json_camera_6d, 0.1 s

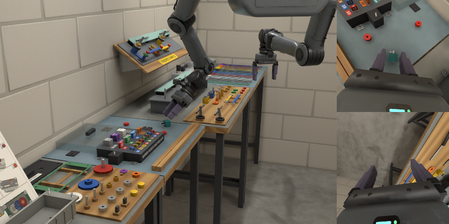R 486 -175 2078, 0 96 29, -98 6 -20, 94. L 0 12 1875, -63 77 -10, -44 -25 86, 40. Base. Camera 610, 0 -96 -29
{"right": {"position": [0.486, -0.175, 2.078], "rotation": [0.206, 0.283, -0.937, -0.979, 0.061, -0.196], "gripper": 0.094}, "left": {"position": [0.000, 0.012, 1.875], "rotation": [-0.637, -0.593, -0.492, -0.439, -0.245, 0.864], "gripper": 0.040}, "base": [0.000, 0.000, 0.000]}

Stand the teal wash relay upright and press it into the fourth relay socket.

{"right": {"position": [0.487, -0.175, 2.079], "rotation": [0.205, 0.283, -0.937, -0.979, 0.061, -0.196], "gripper": 0.094}, "left": {"position": [0.000, 0.012, 1.876], "rotation": [-0.638, -0.592, -0.492, -0.438, -0.246, 0.865], "gripper": 0.040}, "base": [0.000, 0.000, 0.000]}
